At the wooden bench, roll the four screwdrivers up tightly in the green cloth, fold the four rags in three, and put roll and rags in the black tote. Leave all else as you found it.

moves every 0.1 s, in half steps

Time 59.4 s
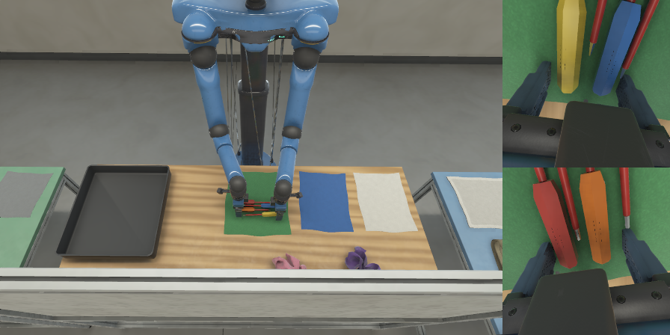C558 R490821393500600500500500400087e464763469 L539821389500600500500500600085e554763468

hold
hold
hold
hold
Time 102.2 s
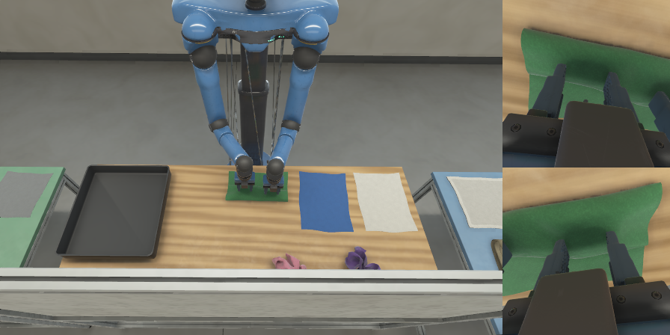C558 R497810412500600501400500500050e463767482 L531810408500600500400500500050e554768483

R500504466 L500504468
R500506478 L500504480
R500508490 L500508490
R500510496 L500510494
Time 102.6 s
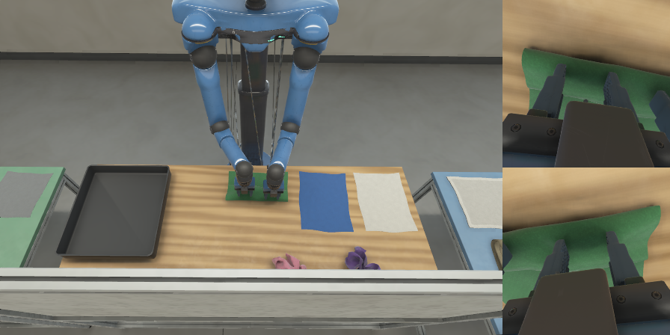C558 R497811407500600501400500500050e464766478 L531811403500600500400500500050e553766478

R500512496 L500512498
R500512498 L500510500
R500508500 L500508500
hold
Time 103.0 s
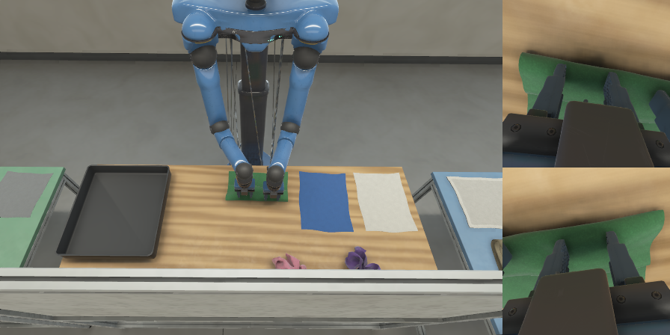C558 R497814406500600501400500500050e464766478 L531813403500600500400500500050e553766478

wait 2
L500500500
R500502500 L500502500
R500504500
hold
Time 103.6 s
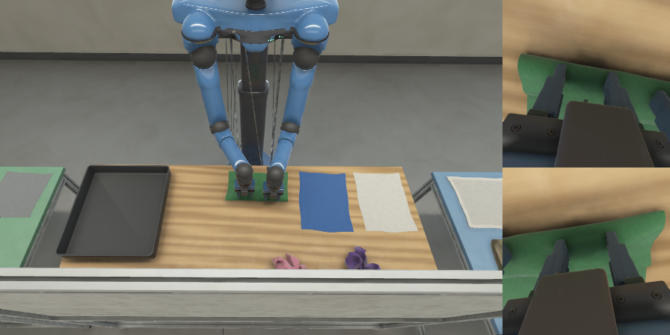C558 R497814406500600500400500500050e464766478 L531814403500600500400500500050e553766478

L500502500
R500502502
R500504504 L500500504
R500502508 L500500508
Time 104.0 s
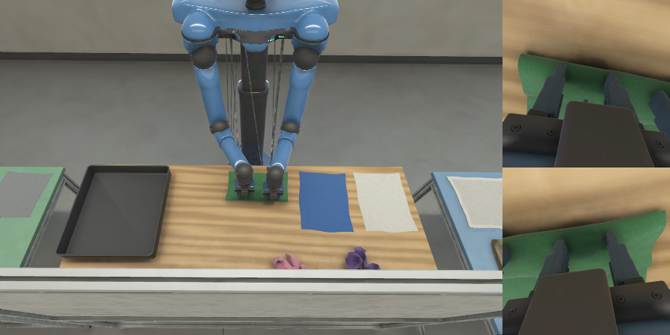C558 R497815407500600500400500500050e464766478 L531814403500600500400500500050e553766479

R500502512 L500502512
R500502518 L500502518
R500502522 L500502522
R500504522 L500502522
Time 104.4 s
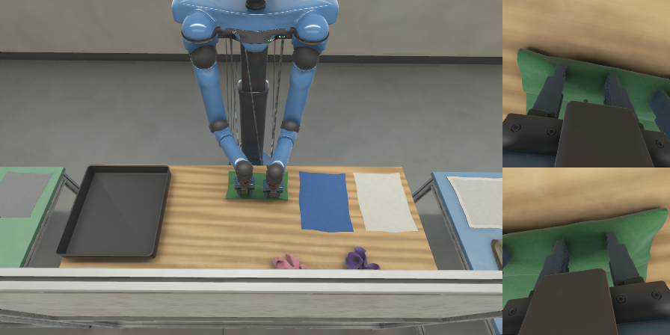C558 R497815410500600500400500501050e463767481 L531814406500600500400500500050e554767482

R500506522 L500502522
R500506522 L500504522
R500506522 L500504522
R500506522 L500504522
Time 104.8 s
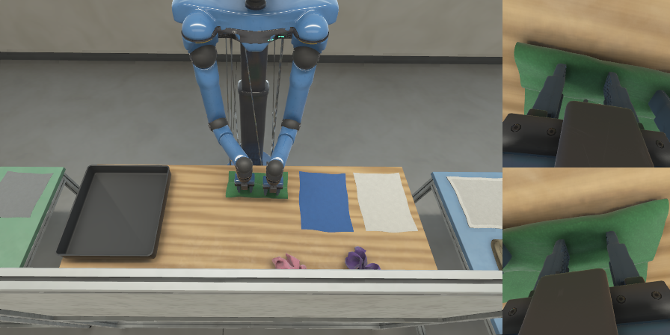C558 R497815415501600500400501500050e461768485 L530814411500600499400500500050e555768486

R502506522 L502506522
R502506522 L502504522
R500506522 L500504522
R500506522 L500504522
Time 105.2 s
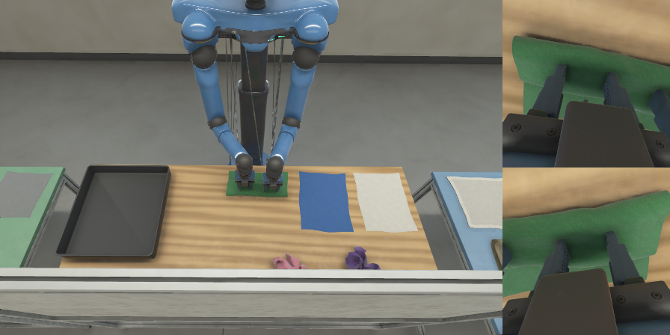C558 R497815419501600500400501500050e460769489 L530814416499600499400499500050e556769490

R500506522 L502504520
R500506522 L502504520
R500506522 L500504522
R500506522 L500504522
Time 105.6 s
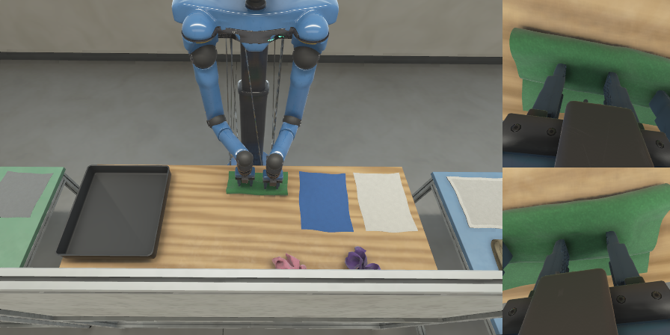C558 R497815424500600500400500501050e458769492 L530815420500600500400500500050e558770494

R500506522 L500504520
R500506522 L500504520
R500506522 L500504522
R500506522 L500504522
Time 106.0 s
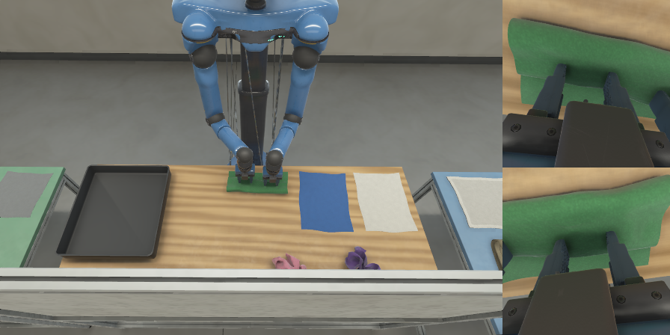C558 R497815429500600500400500501050e457770496 L530815425500600500400500500050e559770498

R500506520 L502504518
R500506516 L502504514
L500504508
R502506504
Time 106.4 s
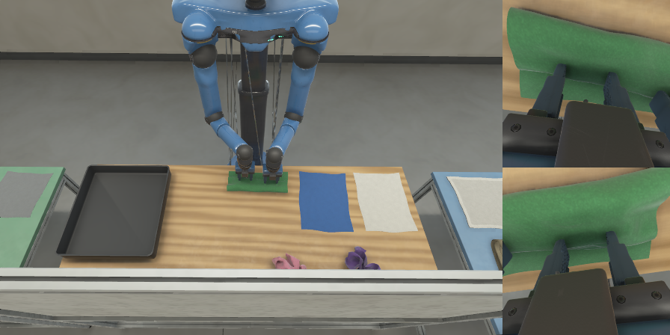C558 R497815432500600500400500501050e455770498 L530815428500600500400500500050e560770501

hold
R500506500 L500504500
hold
R500504500
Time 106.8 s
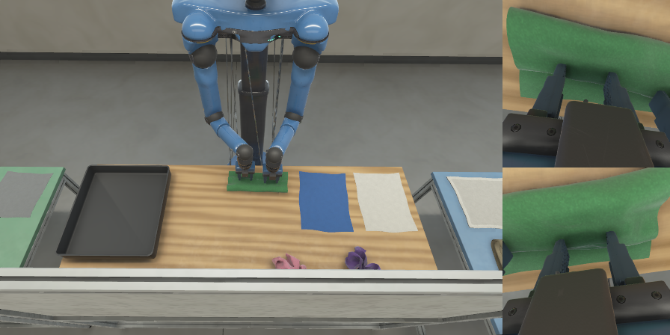C558 R497815432500600500400500501050e455770498 L530815428500600500400500500050e560770501

R500502500 L502500500
R500496502 L502494500
R500488502 L500486502
R500482502 L500482502
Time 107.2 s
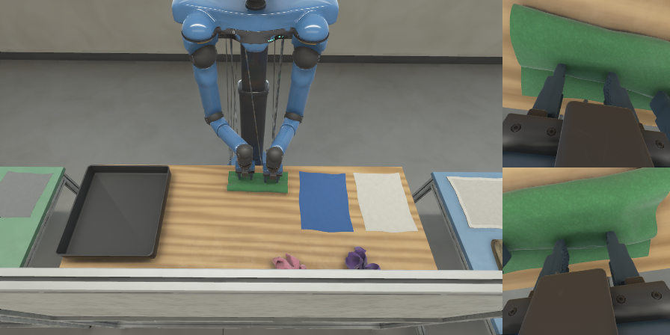C558 R497814432500600500400500500050e455770499 L531813428500600500400500500050e560770501

R500482502 L500482502
R500484496 L500484496
R500488488 L498488488
R500492476 L500492476
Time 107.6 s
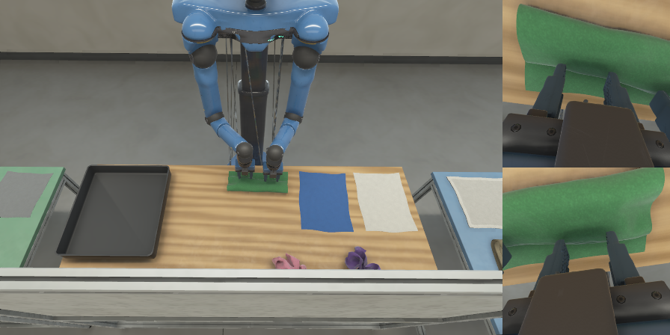C558 R497810431500600500400500500050e456770497 L531810428500600500400500500050e559770500

R500496466 L500496468
R500500462 L500500462
R500502462500498502500 L500504462
R500504468 L500504468
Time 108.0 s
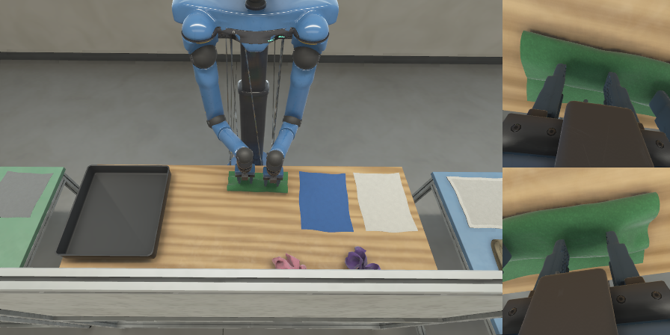C558 R497810423500600501400500500050e459769491 L531810420500600500400500500050e557769493

R500504478 L500504478
R500506486 L500506486
R500508492 L500508494
R500510496 L498508496
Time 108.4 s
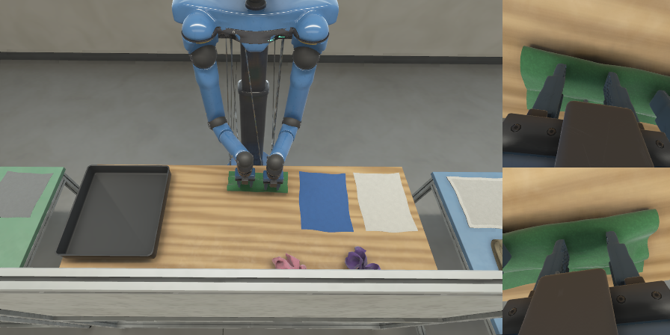C558 R497811420499600501400499500050e460769488 L531811416500600500400500500050e556769490

R500512498 L500510496
R500510498 L500510498
R500508498 L500508500
hold
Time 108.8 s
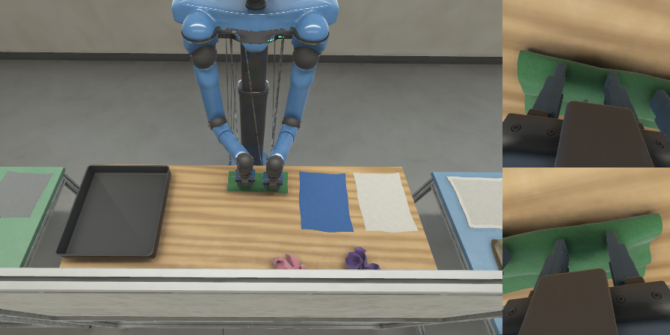C558 R497814419499600501400499500050e460769488 L531813416500600500400500500050e556769490

L500502500
hold
hold
hold
R500502502
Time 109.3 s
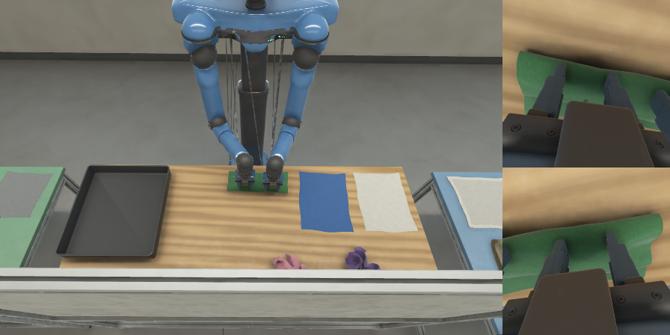C558 R497814419500600501400500500050e460769488 L531814416500600500400500500050e556769490

R500504502 L500502502
R500504500
R500504500 L500502500
R500504500 L500502500
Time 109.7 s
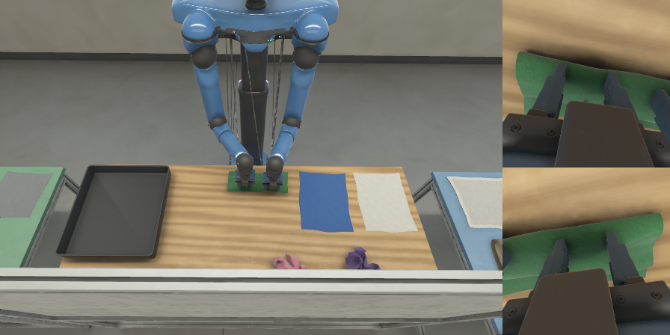C558 R497815419500600500400500500050e460769489 L531814416500600500400500500050e556769490

R500506500 L500502500
R500508502 L500504502
R500506508 L500504506
R500506514 L500502512
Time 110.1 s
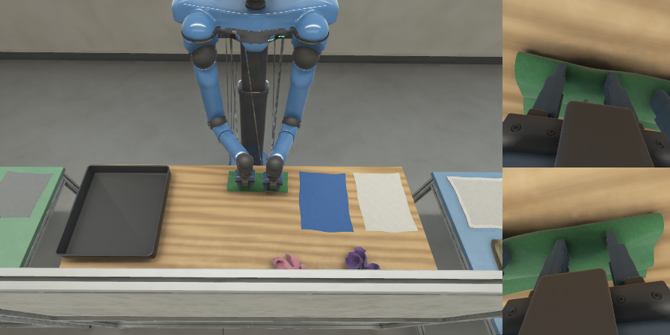C558 R497815420500600500400500500050e460769489 L531814416500600500400500500050e556769491

R500506518 L500504518
R500506520 L500504522
R500506522 L500504522
R500506524 L502504522
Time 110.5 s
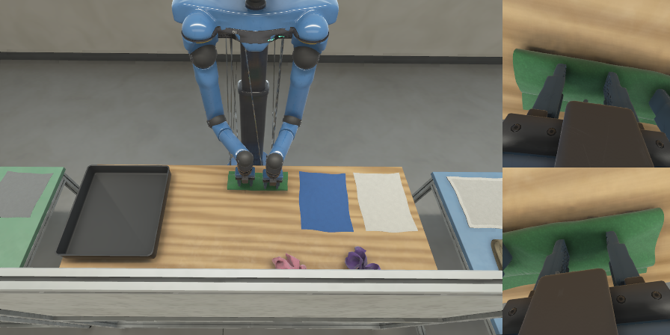C558 R497815424500600500400500500050e458769492 L530814420500600500400500500050e558770494

R500506522 L502504522
R500506522 L502504522
R500506522 L502504522
R500506522 L502504522
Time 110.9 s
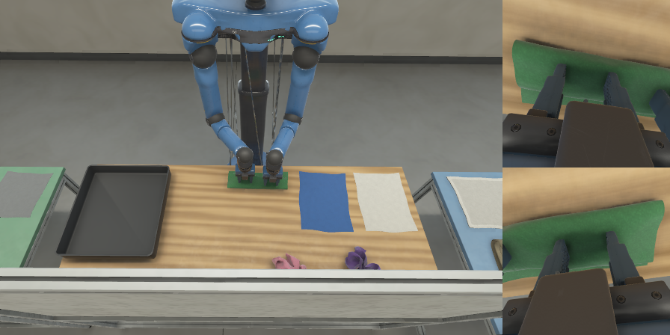C558 R497815429500600500400500500050e457770496 L531814425500600499400500500050e559770498

R502506522 L502504522
R500506524 L502504522
R500506524502500500500 L502504522
R500506524 L502504522
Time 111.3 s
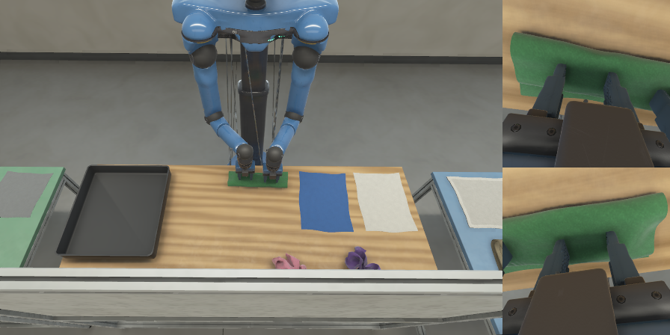C558 R497815433500600500400500500049e455770499 L531814430500600499400500500050e561770503

R500506524 L500504522
R500506522 L500504522
R500506522 L502504522
R500506522 L502504522502500500500
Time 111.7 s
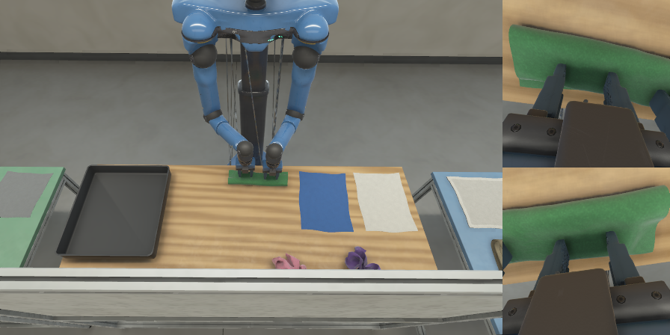C558 R497815438500600500400500500050e453770502 L531814434500600500400500500050e562770506

R500506522 L500504522
R500506522 L500506522
R500506522 L502506522
R500506520 L502504520
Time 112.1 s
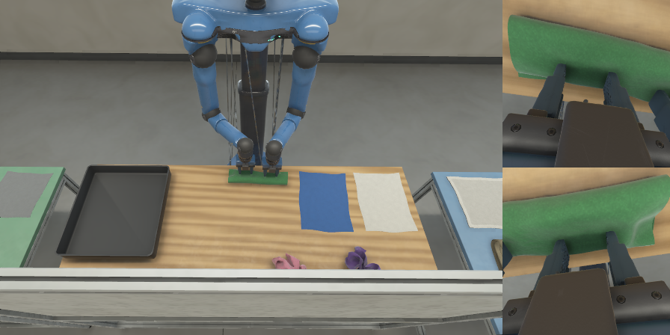C558 R497815442500600500400500500050e451770505 L531814439500600500400500500050e564770510

R500506516 L502504518
R500506510 L500504512
hold
R498506502
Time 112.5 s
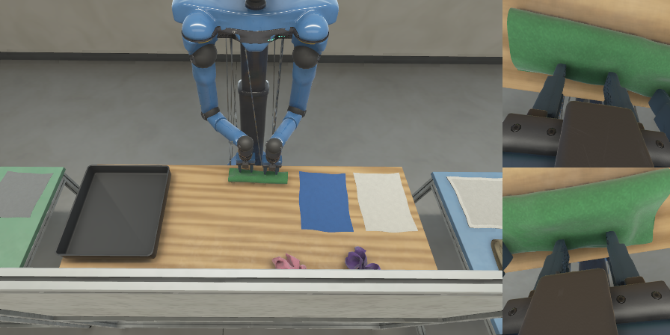C558 R497815445500600500400500500050e449770507 L531814441500600500400500500050e565769512

hold
hold
R500502502 L502500500
R500496502 L502494500
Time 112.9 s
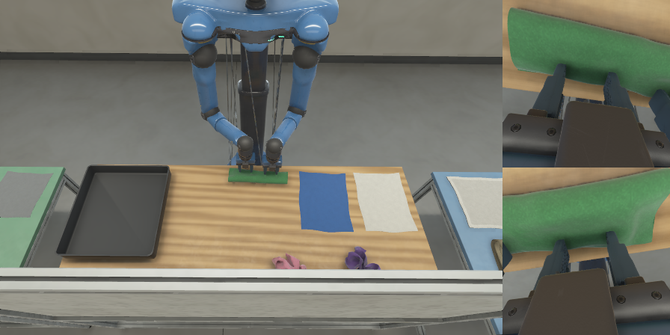C558 R497814445500600500400500500050e449770507 L531814441500600500400500500050e565770512

R500486500 L500484500
R500476500500500500503 L500476500500502498503
R500478500500494500500 L500478500500508498503
R500486500500488500507 L500486500500514500507
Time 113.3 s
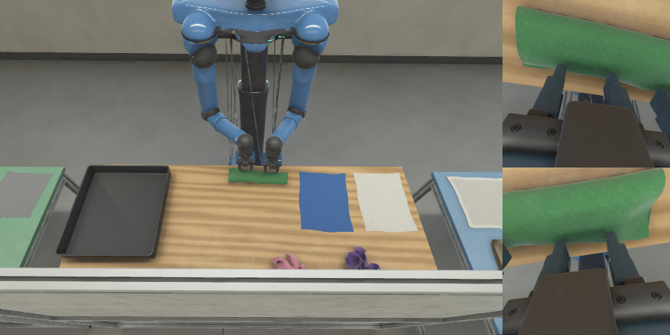C558 R497811445500600501400500498050e450770506 L531810441501600500400501503050e565770511

R500490498500478500500 L500492498500522500500
R500492496500470500512 L500494496500528500504
R500494494500468500500 L500496496500530500500
R500496494500468500505 L502496496500532500505
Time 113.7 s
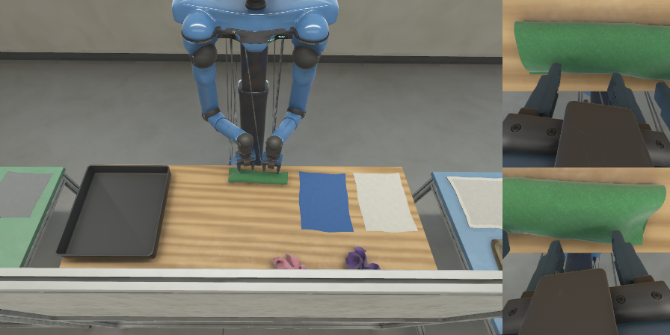C558 R497809444500600500402500478062e450770505 L531808440500600500402500522061e564770510

R500496492500468500500 L502496494500532500500
R500496492500468500504 L502496492500532500505
R500496492500468500500 L500498492500532500500
R500498492500470500505 L500498492500532500504
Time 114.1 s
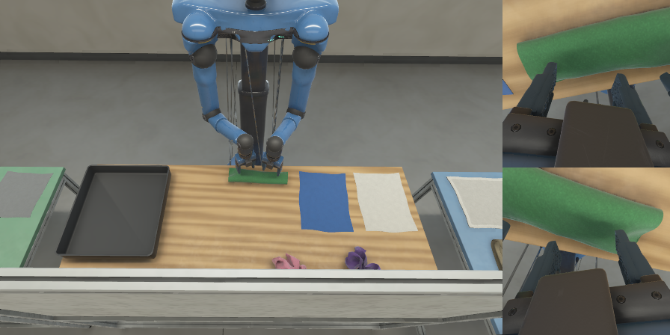C558 R497808442500600500411500455071e451770504 L531808439500600500411500545071e563770509

R500498492500470500500 L500498494500532500500
R502498492500468500505 L500500494500532500505
R502498494500468500500 L500500494500532500500
R500500496500468500500 L500498494500530500500
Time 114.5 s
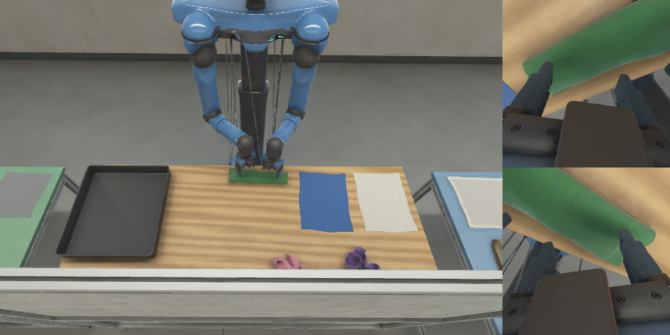C558 R497808441500600500424500435081e452770503 L531808437500600500425500566080e563770508

R500500496500468500500 L500498496500530500500
R500500494500468500504 L500500498500532500504
R500500496500470500500 L500502498500532500500
R502502496500470500500 L500502496500532500500
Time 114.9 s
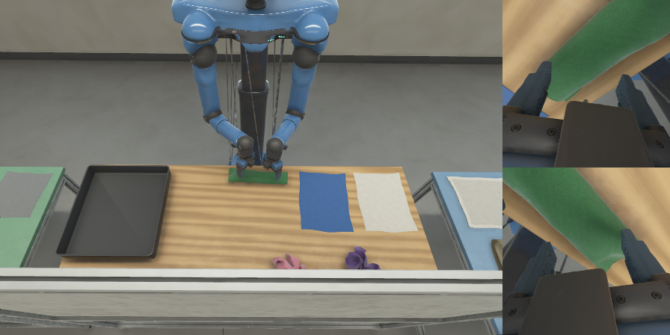C558 R497808440500600501442500418085e453770502 L531808437500600500443500582084e562770507

R502502496498468500500 L500502496500532500500
R502502496498468500504 L500502498500532500505
R500502498500468500500 L500502498500532500500
R500502498500468500500 L500504498500532500500
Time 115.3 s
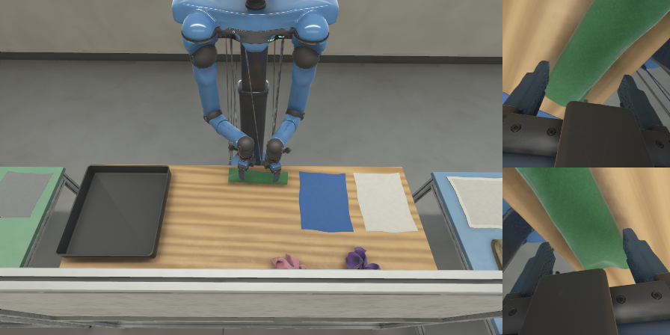C558 R498808439500600500464500407089e453770502 L531808436500600500465500594089e562770506

R502504498500468500500 L498504498498530500500
R502504498500468500505 L498504498498530500504
R502504498500470500500 L500504498500532500500
R502506498500470500500 L500504498500530500500
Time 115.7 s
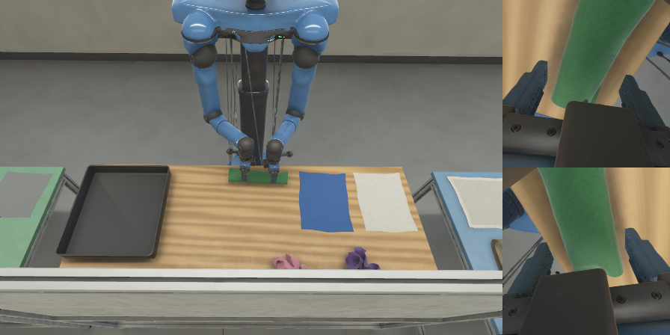C558 R498809438500600500488500401094e453770501 L531809435500600500488500599093e562770506

R502504498500478500500 L498504500500522500500
R500502500500486500500 L498502500500514500500
L500500500
R500500500 L500500500500502500500
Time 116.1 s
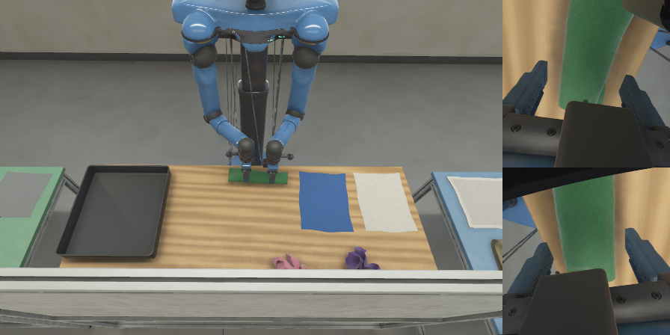C558 R498810438500600500500500400094e453770501 L531810435500600500500500600093e562770506

hold
hold
R500504500 L500504500
R500508500 L500508500
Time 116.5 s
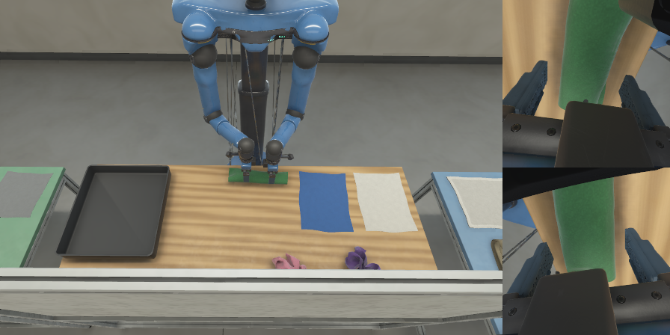C558 R498810438500600500500500400094e453770501 L531810435500600500501500600093e562770506

R500516500 L500516502
R500524500 L500524502
R500528502 L500526502
R500526500 L500526500
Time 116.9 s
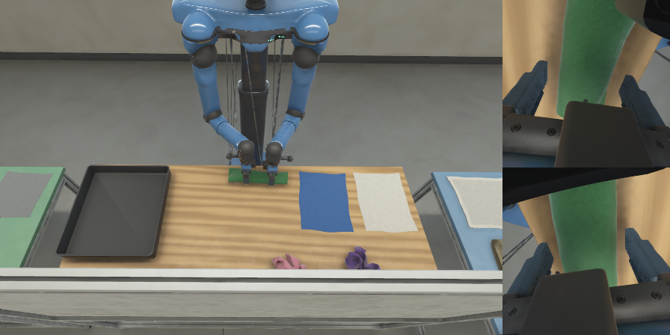C558 R498815438500600500500500400094e453770502 L531815435500600500500500600093e563770508

R500526500 L500526500500498500500
R500524500 L500526500
R502518500 L500520500
R502510500 L500512500
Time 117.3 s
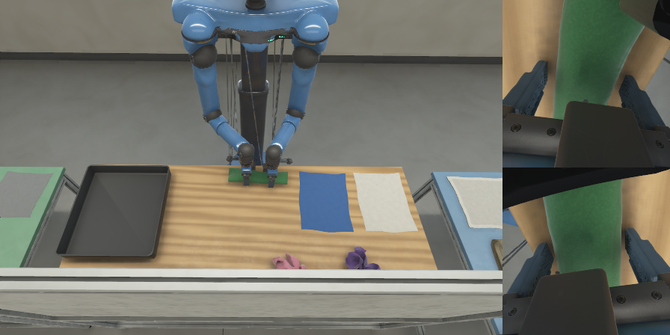C558 R499820438500600500500500400094e453770503 L531820435500600500500500600093e563770508

R500506500
hold
hold
R500498500500500500494 L500500500500500500495
hold
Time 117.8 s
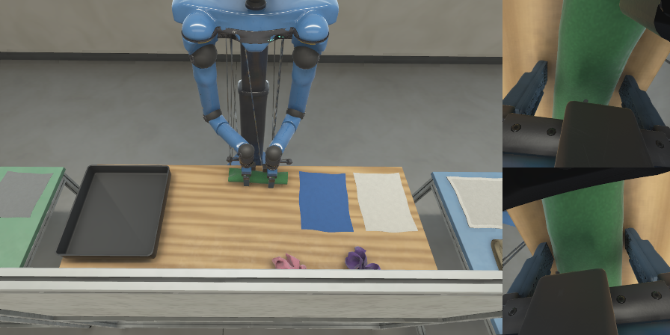C558 R498821438500600500500500400094e452770503 L531821435500600500500500600093e563770508

R500498498
hold
hold
R500500500500500500494 L498498502500500500494
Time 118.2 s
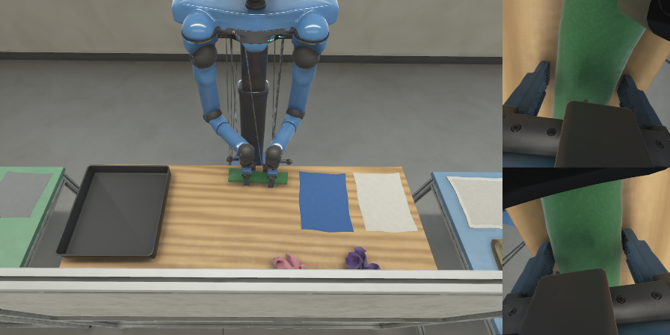C558 R498821438500600500500500400088e453770503 L531821435500600500500500600088e563770508

hold
R500500498 L500500500
R500500498500500500494 L500500500500500500494
hold
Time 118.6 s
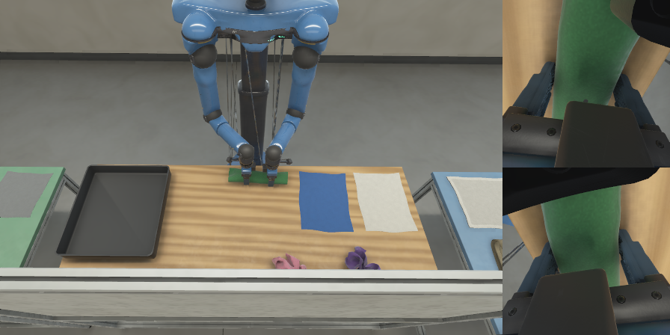C558 R498821437500600500500500400076e453770502 L530821435500600500500500600076e563770508

R500500498
hold
hold
R500500500500500500495 L500500500500500500495
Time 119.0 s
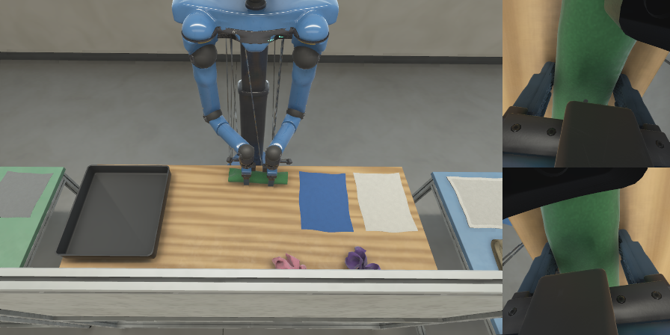C558 R499821437500600500500500400076e453770502 L530821436500600500500500600076e563770508

hold
hold
hold
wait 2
R500498498
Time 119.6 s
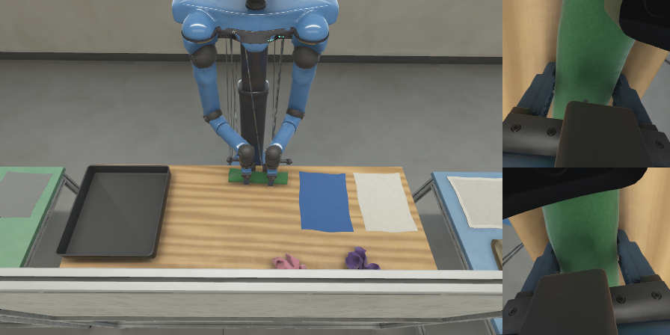C558 R499821437500600500500500400071e453770502 L530821436500600500500500600071e563770508

hold
R500500500
hold
hold
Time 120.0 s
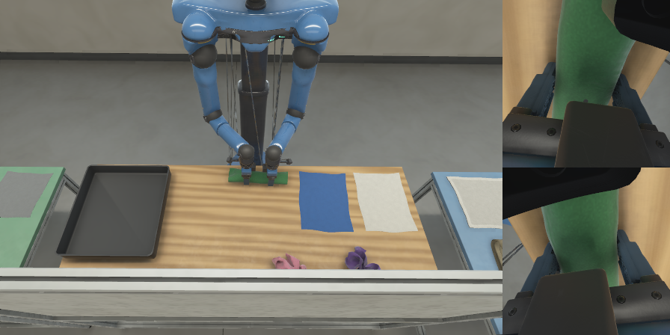C558 R499821437500600500500500400071e453770502 L530821435500600500500500600071e563770508

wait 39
R500500500500500500495 L500500500500500500494
hold
R500498498
hold
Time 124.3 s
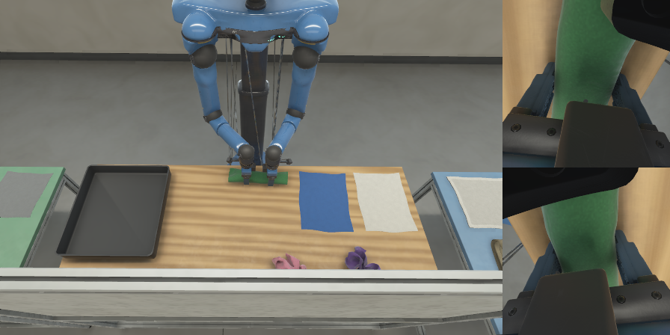C558 R499821437500600500500500400066e453770502 L530821435500600500500500600066e563770508

hold
hold
R500500500500500500496 L500498500500500500496
hold
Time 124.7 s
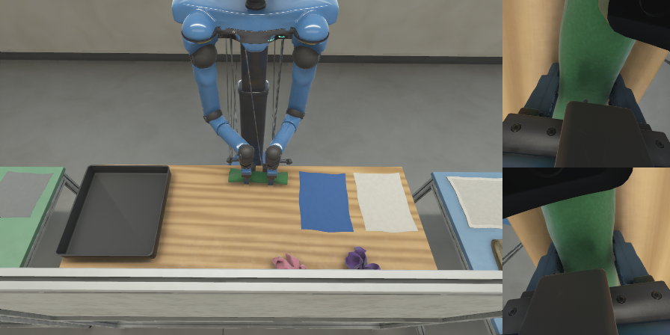C558 R499821437500600500500500400062e453770502 L530821435500600500500500600061e563770508

R500500498 L500500500
hold
hold
hold
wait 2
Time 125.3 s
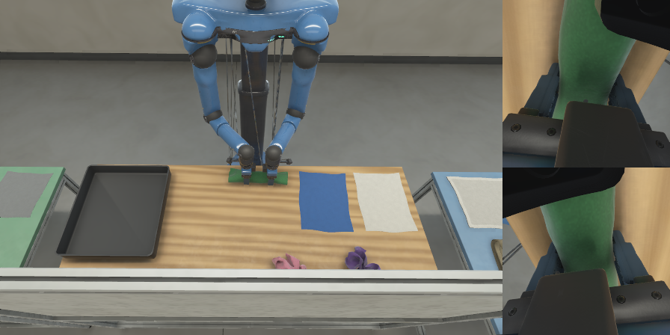C558 R499821436500600500500500400062e453770502 L530821435500600500499500600061e563770508

R500500500500500500497 L502500500500502500497
hold
hold
L500500500500500500497
